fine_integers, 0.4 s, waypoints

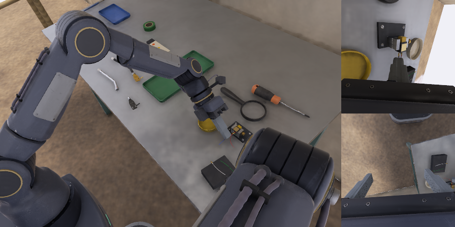R 445 -165 222, 0 0 -100, 0 100 0, 110. L 590 103 35, 11 -71 -70, 12 -69 72, 0. Camera 335 -218 681, 19 60 -78, 86 -48 -16
44537,-16520,22224,9,-31396,0,11000,58973,10282,3544,23352,1902,676,0

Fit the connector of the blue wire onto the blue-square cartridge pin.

44541,-16520,22221,9,-31405,-1,11000,59312,10373,3479,23353,1909,690,0
